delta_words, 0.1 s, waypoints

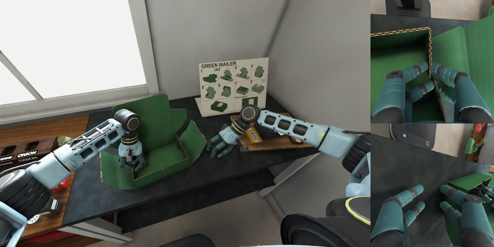R 127 544 337, -54 81 -23, -74 -59 -32, 30, tips 19 -23 131, 19 23 131, -19 24 131, -19 -23 131. L -220 564 276, -9 94 -32, -96 -16 -23, 0, tips 18 0 126, 19 -13 128, -19 -2 122, -19 11 127. Base. Head -15 47. Camera 612, 0 73 68, 100 0 0

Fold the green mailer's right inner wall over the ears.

R left 32 up 9 away 54 tipnear 2 tipleft 4 close 1t500501500i500500500r500500500 L down 11 near 2 tipaway 0t500486491i500516493m500507497r500484492 B500500500 E502500
